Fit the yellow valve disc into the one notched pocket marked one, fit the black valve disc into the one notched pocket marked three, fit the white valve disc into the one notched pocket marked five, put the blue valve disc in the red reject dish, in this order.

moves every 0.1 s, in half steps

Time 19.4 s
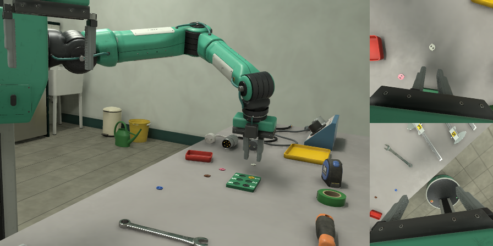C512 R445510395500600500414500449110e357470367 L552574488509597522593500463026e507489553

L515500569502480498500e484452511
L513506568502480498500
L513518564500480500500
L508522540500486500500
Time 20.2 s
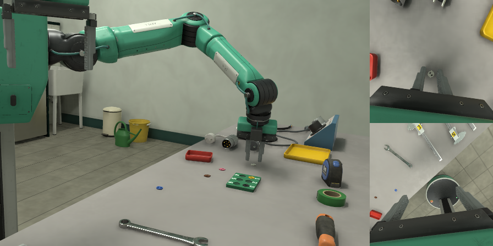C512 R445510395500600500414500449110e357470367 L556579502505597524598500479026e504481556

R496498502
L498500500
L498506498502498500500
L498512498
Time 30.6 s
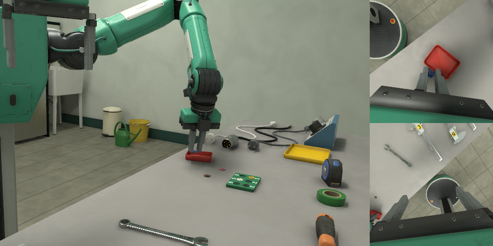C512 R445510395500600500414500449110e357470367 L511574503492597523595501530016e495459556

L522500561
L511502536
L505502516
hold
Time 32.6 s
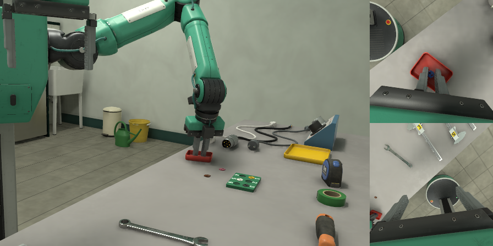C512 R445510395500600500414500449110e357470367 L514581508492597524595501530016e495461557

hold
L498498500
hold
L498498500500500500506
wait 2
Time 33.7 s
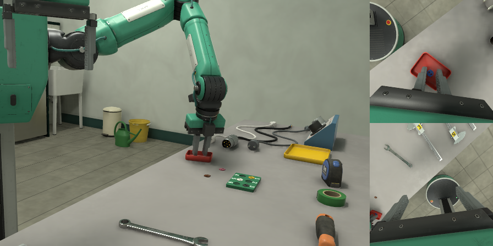C512 R445510395500600500414500449110e357470367 L514578508492597524595501530022e494459557

L496424500500500500538
L496408500
L496406500
L498426500
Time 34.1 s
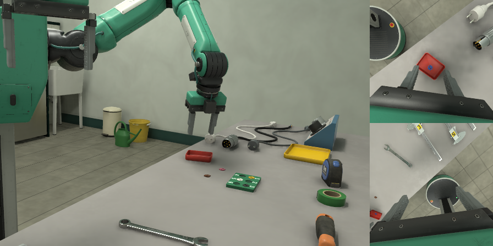C512 R444510395500600500414500449110e357470367 L514560508492597524595500530060e484448560

L498452502
L498476502
hold
hold
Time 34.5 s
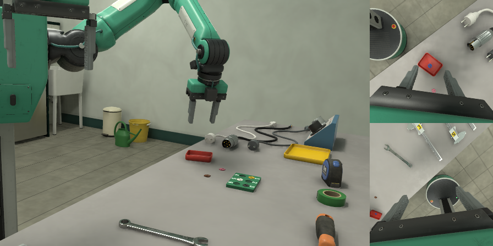C512 R445510395500600500414500449110e357470367 L514553508492597524595500530060e481445561

hold
hold
hold
hold
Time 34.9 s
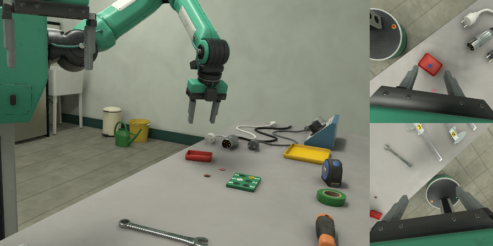C512 R445510395500600500414500449110e357470367 L514554508492597524595500530060e481445561

hold
hold
hold
hold
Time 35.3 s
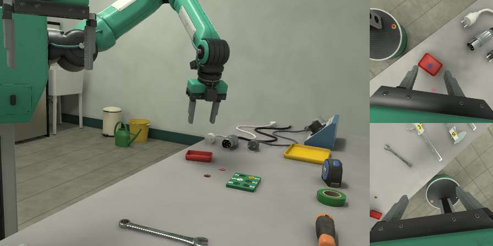C512 R445510395500600500414500449110e357470367 L514554508492597524595500530060e481445561

done
